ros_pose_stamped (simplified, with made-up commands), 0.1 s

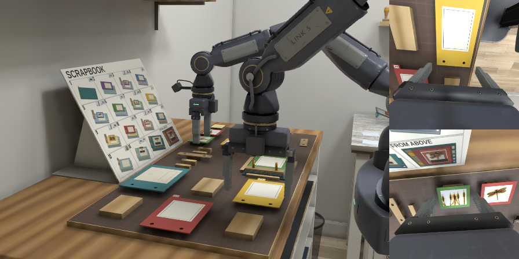R 634 -179 40, 0 0 -100, 0 -100 0, 92. L 365 269 60, 0 0 -100, -100 -1 0, 108. Base. Camera 190 1128 374, 33 -92 -22, -94 -34 1
right_pose: {position: {x: 0.6344, y: -0.1786, z: 0.0395}, orientation: {x: -1.000, y: -0.002, z: 0.001, w: 0.001}}
right_gripper: {position: 0.0924}
left_pose: {position: {x: 0.3646, y: 0.2689, z: 0.0598}, orientation: {x: 0.710, y: -0.705, z: -0.001, w: 0.002}}
left_gripper: {position: 0.1083}
base: {forward: 0.0000, left: 0.0000, turn_left: 0.000}

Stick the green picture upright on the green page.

right_pose: {position: {x: 0.6344, y: -0.1783, z: 0.0387}, orientation: {x: -1.000, y: -0.003, z: 0.000, w: 0.001}}
right_gripper: {position: 0.0714}
left_pose: {position: {x: 0.3646, y: 0.2690, z: 0.0598}, orientation: {x: 0.710, y: -0.705, z: -0.001, w: 0.001}}
